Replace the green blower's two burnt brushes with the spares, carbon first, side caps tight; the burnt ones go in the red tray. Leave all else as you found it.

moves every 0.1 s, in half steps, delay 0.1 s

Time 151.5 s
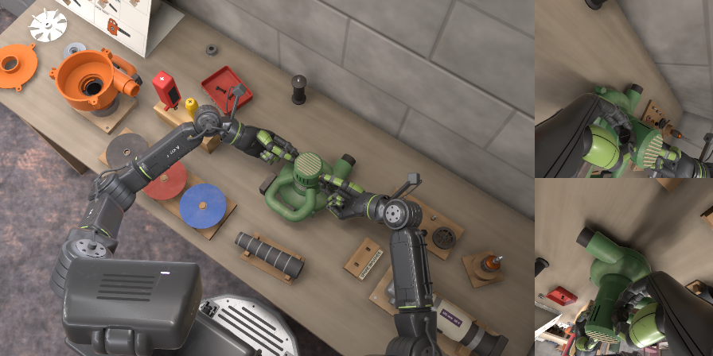C569 R526804370421500562488598485015t513531623i524561624m506561624r491540559l479540554e563783267 L505804385579500438462422451015t517468624i523438624m506439624r491460560l479459554e396802359

R500498500431500556500t505516495i499493498m500493498 L498498499569500444500t499482493i499508497l500499498
R500498500434500553500t504515496i499493498l500501499 L498498499567498445500t499483494m500508497e529548431
R500500500436500552500t504514496r500501499l500501499 L498498499564498448500t499484495i499507498r499499499l500499499e563552421
R500500500452500540500t504515495 L498498499547498462500i499507498e568538435
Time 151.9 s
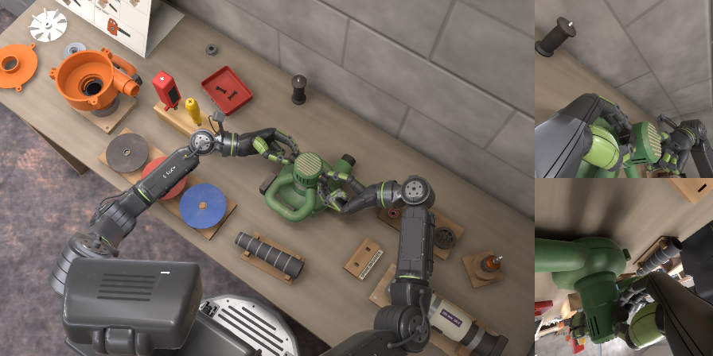C569 R526804370421500561453565440016t515531624i524562625m506561625r490541557l479541552e558781281 L505804385579500438440477424016t516469623i523438624m506438625r491459557l479459552e397812345

R500498500478500518500r500501499 L499498498522500482500t500482494i499508498r499499499
Lt500479493i499510497m500511496r500498499
R498500499500502500500
Rt503516495i498491497m500492497r500501499
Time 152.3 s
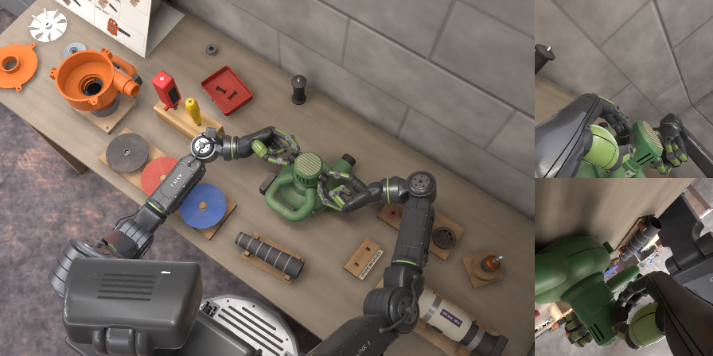C569 R526804370421500561444541428016t515531624i524562625m506561625r490542556l478542551e553780288 L505804385579500439439504421016t515469624i524439625m506438625r490458556l478458551e405817337

Lt500482494i498509497m500510496
Rt501508498i499496499m500496499 Lt500491498i499504499m500505499
R500500500503500497500t500499500i501500500m500501500r500499500 L498498499498500501500t500501500i500499500m499500500
R500498500506500493500t500498500i500503500m500502500 L497498497494500505500t500502500i500498500m500498500
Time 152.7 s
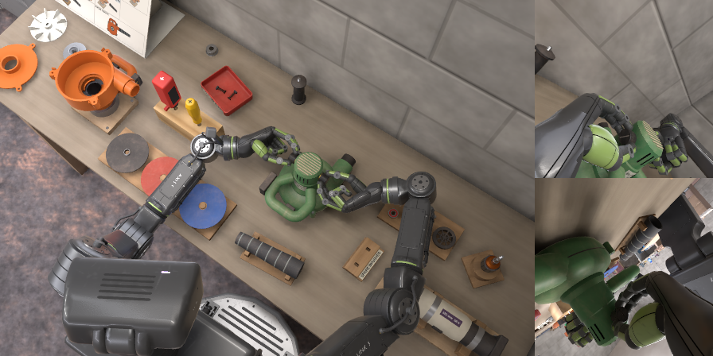C569 R526804370421500561444541428016t515531624i524562625m506561625r490543556l478542551e554780288 L505804385579500439439504421016t515469624i524438625m506438625r490457556l478458551e405817337

R498498499511502491500t501496500i500505500m500504500 L499498498491500508500t500504500i500496500m500496500
R498500499527502481500t501494500i500506500m500507500r500499502l500499502 L499498498475500520500t500506500i500494500m500493500r500502502l500501502
R499500498546500464500t500495500i500505500m500507500r500499506l500499503 L498496499453502538500t500505500i500493500m500493499r500501504l501502503e468478543
R499496498561500451500r500499505l501497504 L498496499439502551500i500496500m500496499r500502507l501502506
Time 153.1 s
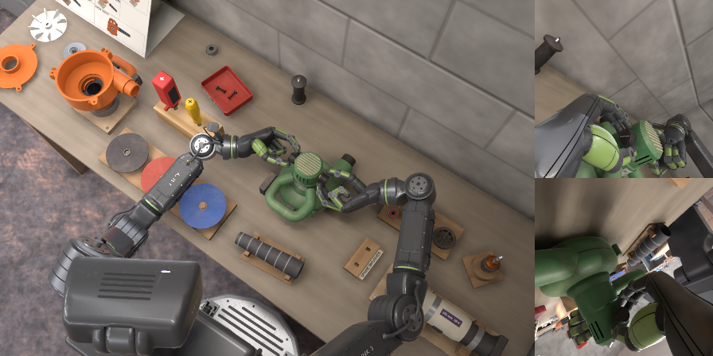C569 R526804370421499562449558436027t516526624i524568625m506567625r490541557l478541552e556781285 L505804385579500439439485422027t515474624i524433625m506432626r490458557l478459552e402816339

R499496496569500444500m500502500l501499505 L500496500431500556500m500499500l500500504
R501498496575500439500r500500502l500500503e528506429 L501498498426500559500r500500504l500500503
R499498498577500438500m500499500r500500502l500500503 L500498500421500562500r500500502l500500502
R499498498575500439500r500500502 L500500500420500564500r500500502e540452560
